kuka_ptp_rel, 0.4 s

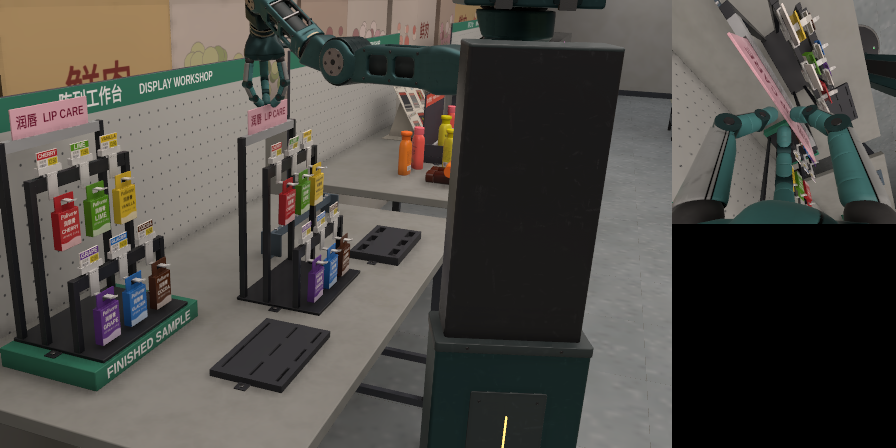R joints -52 80 43 -26 -93 -149, 510 455 449, 0 -5 -100, -98 -18 1, 18, tips 0 -17 153, 15 9 153, -15 9 152. Torso joints 803. Base. Camera -1119 249 700, 95 2 -32, 3 -100 3

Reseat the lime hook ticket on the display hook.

PTP_REL {A1 4.12, A2 -11.33, A3 31.36, A4 4.41, A5 -10.45, A6 -6.14}
GRIP(56.0)
SET_thumb({thumb_x 0.0, thumb_y -20.9, thumb_z 0.1})
SET_index({index_x 17.6, index_y 10.2, index_z -0.1})
SET_middle({middle_x -17.6, middle_y 10.2, middle_z 0.9})
